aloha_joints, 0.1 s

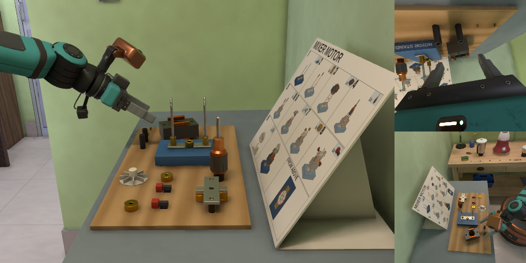R joints -45 -4 115 -54 32 70, 614 418 91, 79 18 -59, -22 97 0, 80. Camera 691 -532 379, 5 94 -34, 100 -6 -3
[-0.785, -0.072, 2.004, -0.948, 0.557, 1.221, 0.73]

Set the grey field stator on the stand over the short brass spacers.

[-0.783, -0.066, 2.002, -0.953, 0.555, 1.228, 0.73]
